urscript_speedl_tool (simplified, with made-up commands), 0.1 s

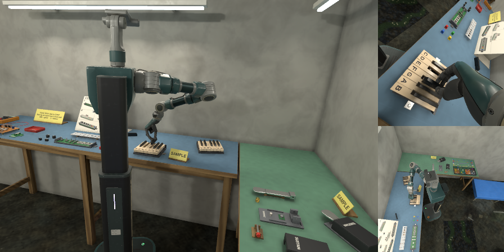R -214 499 1378, 24 97 -5, -95 25 20, 6, tips 14 36 124, 23 57 125, 6 58 125, -10 42 56, -22 41 51. Base. Camera 590, 1 28 96, 100 -5 0

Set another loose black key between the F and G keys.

speedl(in_tool([0.001, 0.018, 0.038, 0.01, 0.00, 0.06]), a=5)
rq_move(255)
set_thumb([0.000, 0.000, 0.000])
set_index([0.000, 0.000, 0.000])
set_middle([0.000, 0.000, 0.000])
set_ring([0.000, 0.000, 0.000])
set_little([0.000, 0.000, 0.000])
set_base([0.000, 0.000, 0.00])
